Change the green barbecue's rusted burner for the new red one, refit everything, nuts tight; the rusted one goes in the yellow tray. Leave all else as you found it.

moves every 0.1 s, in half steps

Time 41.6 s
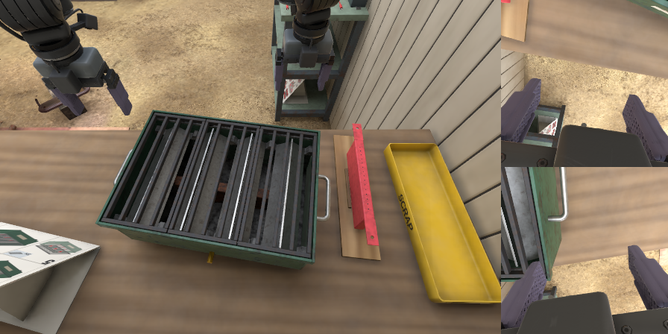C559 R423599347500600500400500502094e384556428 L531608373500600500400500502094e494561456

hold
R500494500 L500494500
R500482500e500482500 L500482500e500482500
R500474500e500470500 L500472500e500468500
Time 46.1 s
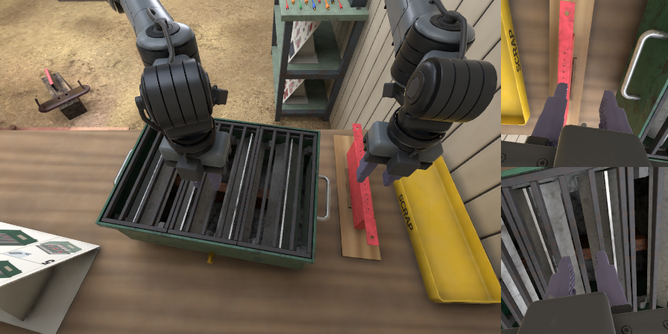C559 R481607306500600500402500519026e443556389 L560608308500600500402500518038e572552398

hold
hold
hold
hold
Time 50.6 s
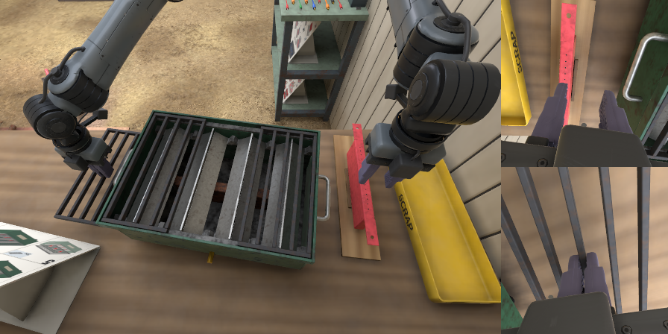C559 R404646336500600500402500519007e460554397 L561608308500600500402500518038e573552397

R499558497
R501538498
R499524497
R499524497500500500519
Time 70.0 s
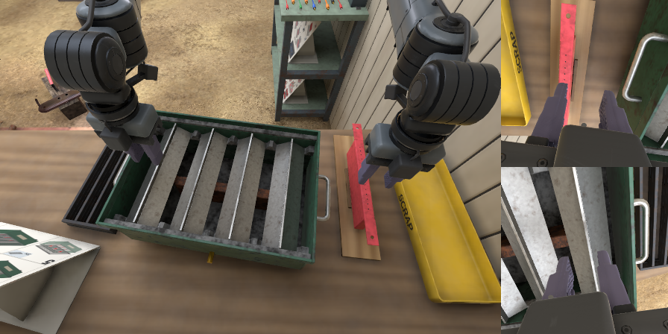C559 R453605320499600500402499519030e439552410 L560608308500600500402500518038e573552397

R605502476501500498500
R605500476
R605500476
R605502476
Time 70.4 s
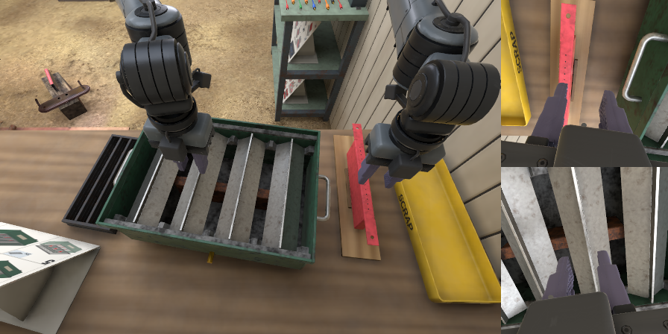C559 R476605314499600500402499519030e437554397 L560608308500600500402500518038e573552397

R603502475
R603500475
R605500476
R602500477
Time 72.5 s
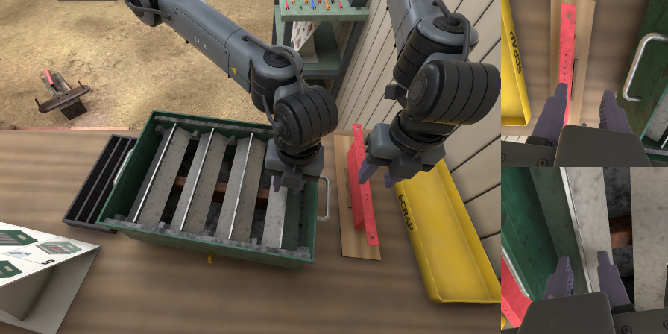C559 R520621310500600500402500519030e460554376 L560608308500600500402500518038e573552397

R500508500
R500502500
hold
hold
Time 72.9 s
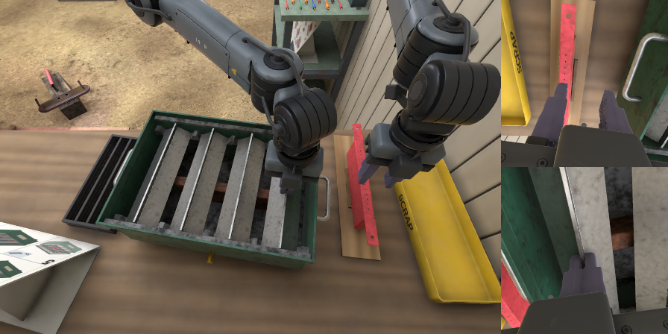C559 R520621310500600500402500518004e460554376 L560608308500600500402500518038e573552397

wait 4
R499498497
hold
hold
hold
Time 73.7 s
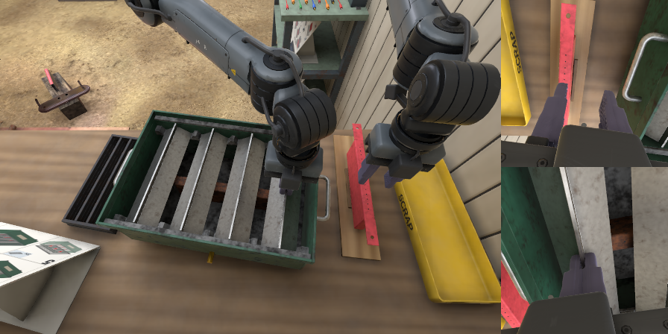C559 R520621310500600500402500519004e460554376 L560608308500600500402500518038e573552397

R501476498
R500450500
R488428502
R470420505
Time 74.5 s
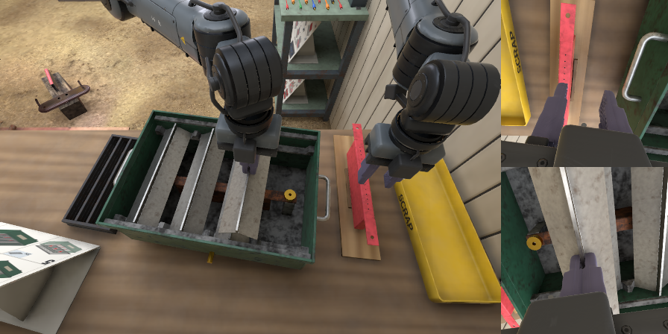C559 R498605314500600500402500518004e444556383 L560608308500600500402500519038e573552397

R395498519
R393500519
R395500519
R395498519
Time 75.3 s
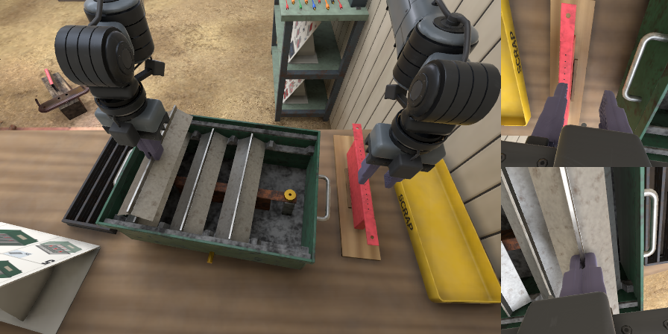C559 R450605323500600500402500518004e439552411 L560608308500600500402500518038e573552397

R395498519
R395500519
R395500518
R395500518
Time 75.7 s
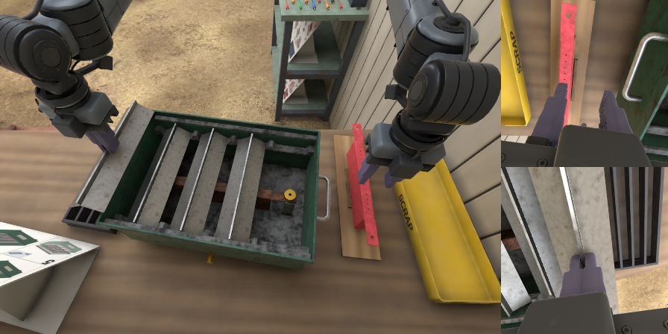C559 R427605327500600500402500518004e450551414 L560608308500600500402500518038e573552397

R395506519
R397516520
R400530522
R405542521
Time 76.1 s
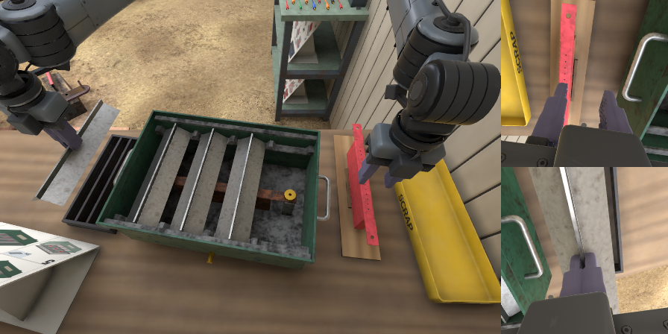C559 R404610333500600500402500518004e457553406 L560608308500600500402500518038e573552397

R414554521
R422564522
R428572522
R431578521
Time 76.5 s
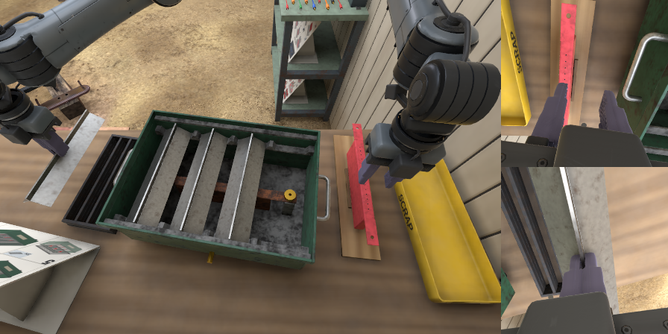C559 R387625338500600500402500518004e457555394 L560608308500600500402500518038e573552397

R432580518
R439580516
R459582511
R481580505
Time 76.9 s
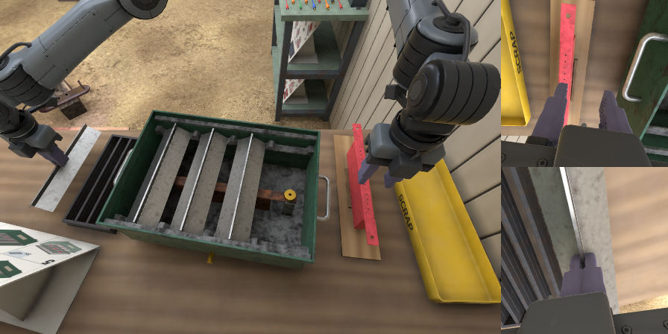C559 R375643342500600500402500518004e449556385 L560608308500600500402500518038e573552397

R496562498
R502542496
R502530496
R501524498500500500526
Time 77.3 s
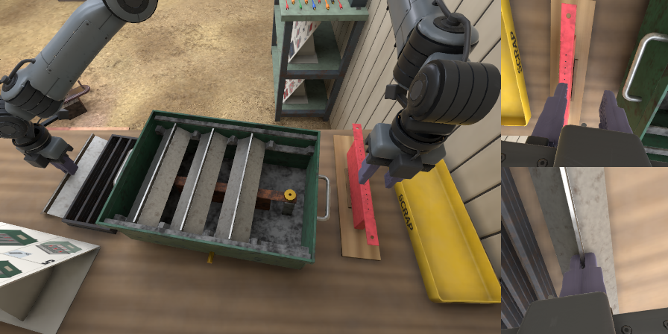C559 R375653342500600500402500519004e444556382 L560608308500600500402500518038e573552397

R501514498
R501506498
hold
hold
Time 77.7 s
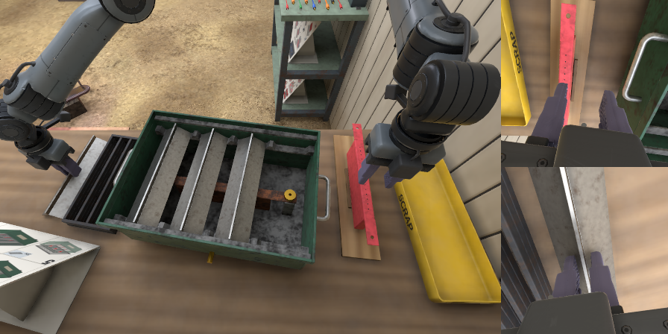C559 R375654341500600500402500519023e443555381 L560608308500600500402500518038e573552397

hold
hold
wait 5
R502478501
R503454499
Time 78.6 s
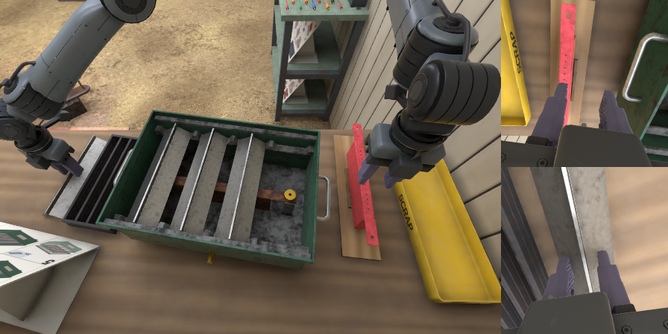C559 R375652341500600500402500519030e444556382 L560608307500600500402500518038e573552397

R510430496
R522414488
R541412478
R555416471
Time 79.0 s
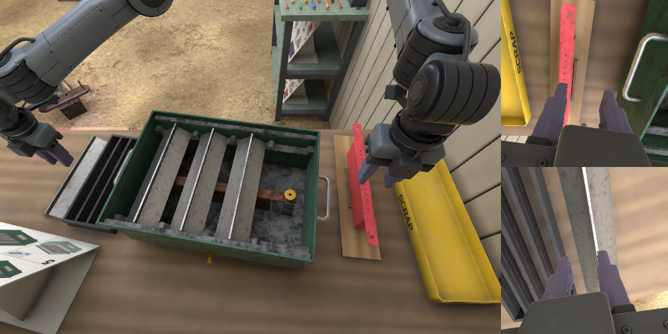C559 R380635339499600500402499519030e452556388 L560608308500600500402500518038e573552397

R563420468
R564422466
R566426466
R572430467
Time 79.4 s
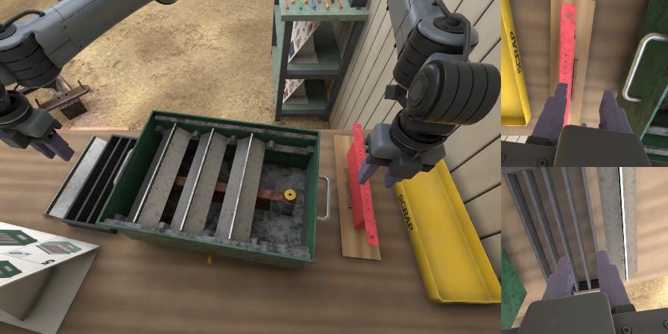C559 R394617331499600500402499519030e456555397 L560608307500600500402500518038e573552397

R582440469
R590454470e478494538
R596468470e473494534
R601480475e472494527
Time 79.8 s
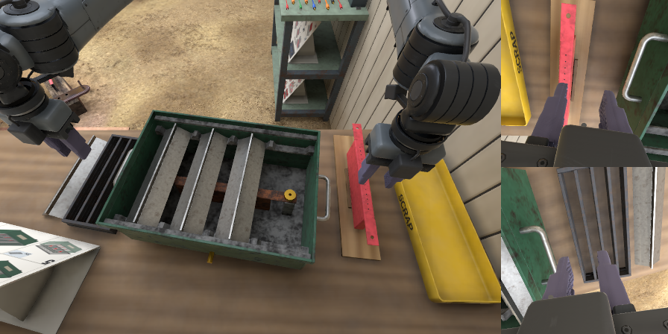C559 R414606325499600500402499519030e451553407 L560608308500600500402500518038e573552397

R604490478e470496520
R605498481e469498511
R606502479499500497500e468500498
R606502479e467502486
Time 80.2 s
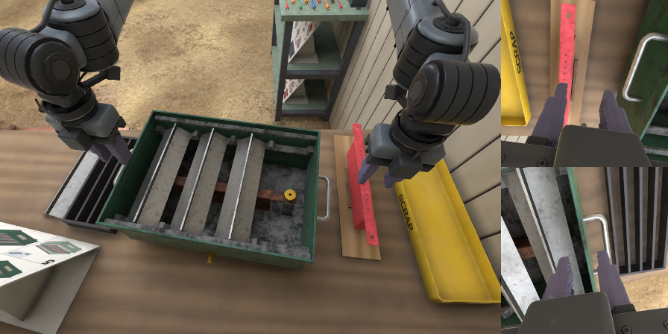C559 R434605321499600500402499519030e443552409 L560608308500600500402500518038e573552397

R605502481e470504477
R605502481e477506467
R605502481
R606502479
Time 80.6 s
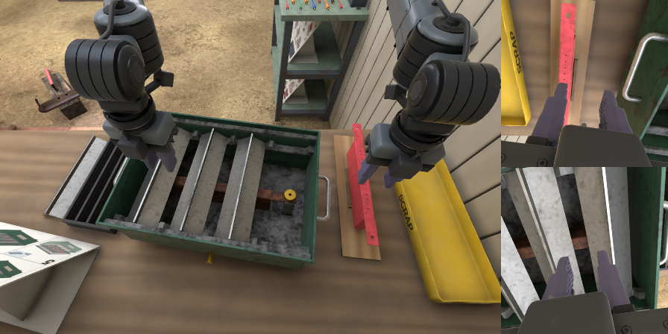C559 R461605316500600500402500519030e437554402 L560608308500600500402500518038e573552397

R606502479
R606500479
R601500481
R594502482
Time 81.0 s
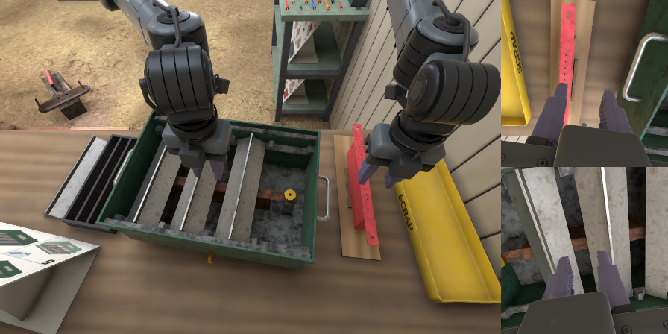C559 R484606311500600500402500519030e439555389 L560608308500600500402500518038e573552397

R573500487
R549500492
R523500496
R507500499
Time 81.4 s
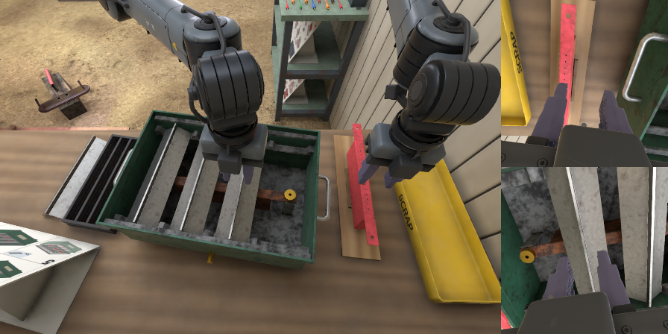C559 R495606309500600500402500519030e444556382 L560608308500600500402500518038e573552397

hold
hold
R502520512
R504540521
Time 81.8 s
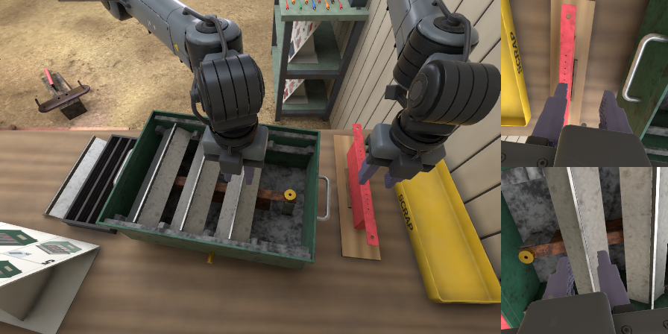C559 R496609311500600500402500519030e444556383 L560608307500600500402500518038e573552397

R505550526
R504550521
R502546512
R500536504500500500470
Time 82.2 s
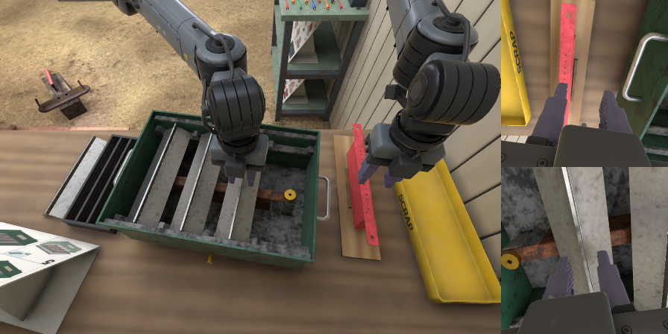C559 R496619314500600500402500519030e446556388 L560608308500600500402500518038e573552397

R500520500
R500508500
R500504500
hold
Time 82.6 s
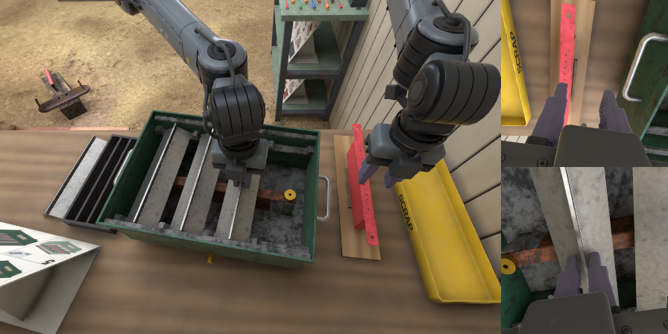C559 R496621314500600500402500519006e447556388 L560608308500600500402500518038e573552397

hold
hold
hold
R500476500
R497452501
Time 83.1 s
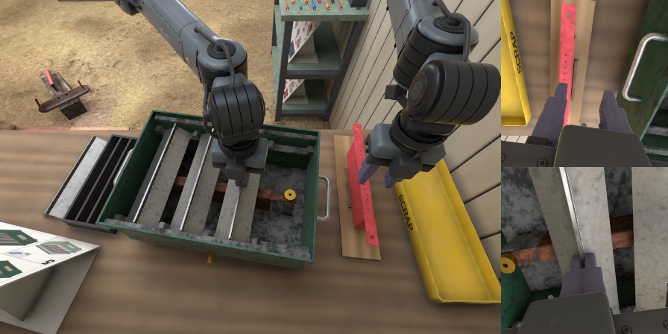C559 R496620315500600500402500519004e447556388 L560608308500600500402500518038e573553397

R487428499
R472418504
R440444510
R410478515
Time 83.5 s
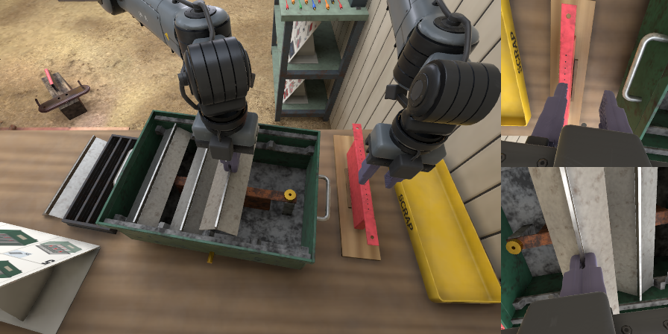C559 R492606315501600500402501518004e438555389 L560608307500600500402500518038e573552397

R397496520
R397498520
R395498519
R395498518
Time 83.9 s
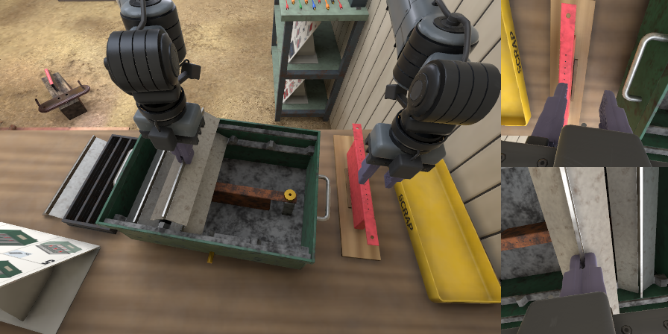C559 R466605320501600500402501518004e435553404 L560608308500600500402500518038e573552397

R395498518
R395498518
R394500517
R394500517
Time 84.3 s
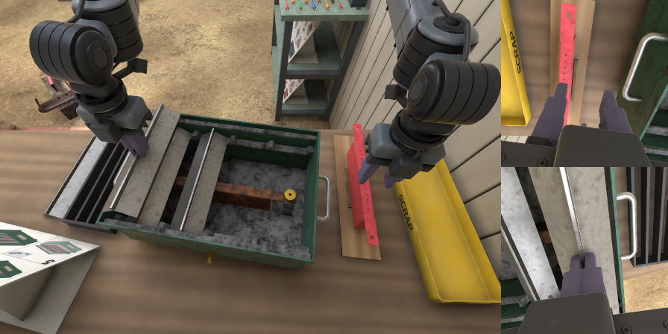C559 R443605324501600500402501518004e442551414 L560608308500600500402500518038e573552397

R395498519
R395500519
R395506519
R395512519
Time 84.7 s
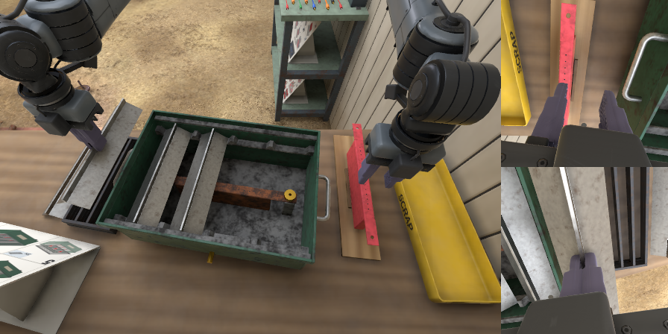C559 R420605329501600500402501518004e453552412 L560608308500600500402500518038e573552397

R398522521
R402534523
R408546523
R415556523
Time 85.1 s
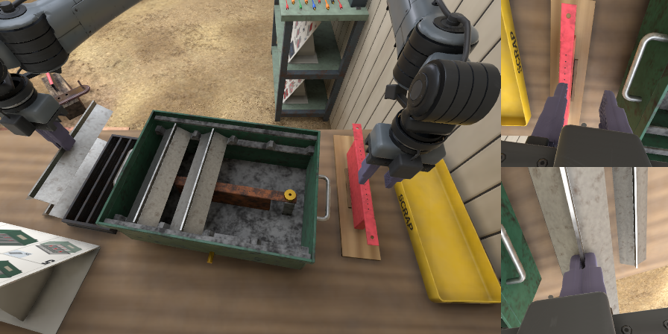C559 R398613334501600500402501518004e458554401 L560608308500600500402500518038e573552397

R421566524
R426572522
R429574521
R434574518
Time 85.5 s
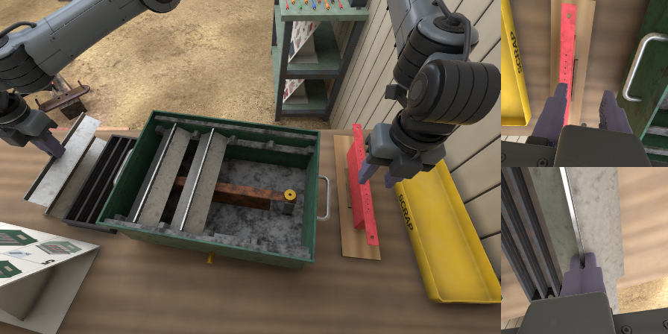C559 R381629340501600500402501519004e454555388 L560608308500600500402500518038e573552397

R456578512
R481578505
R496560500
R498540499
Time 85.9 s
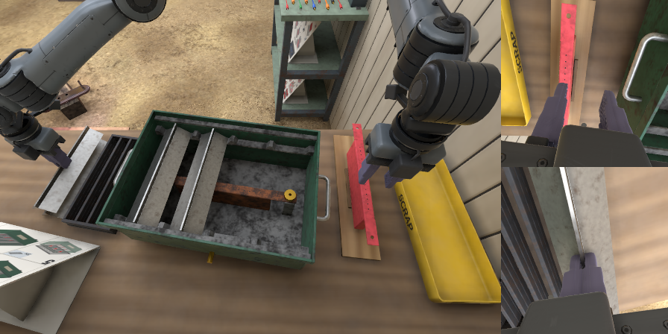C559 R375645342500600500402500519004e448556382 L561608308500600500402500518038e573552397

R499528497
R501524498500500500526
R501514498
R500506500
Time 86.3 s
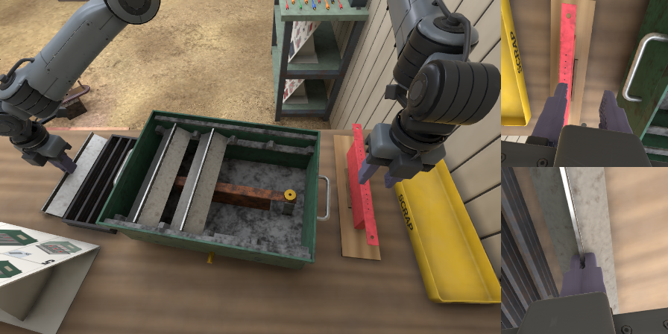C559 R375650342500600500402500519004e446556381 L560608308500600500402500518038e573552397

R501502498
hold
hold
hold
hold
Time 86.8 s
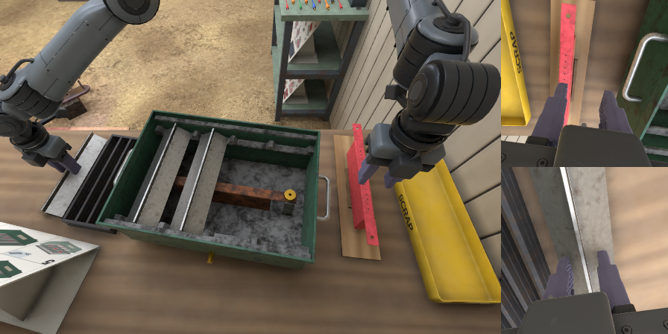C559 R375651342500600500402500519030e446556380 L560608308500600500402500518038e573552397

R502478501e513500499
R503454499
R511432494
R523416490
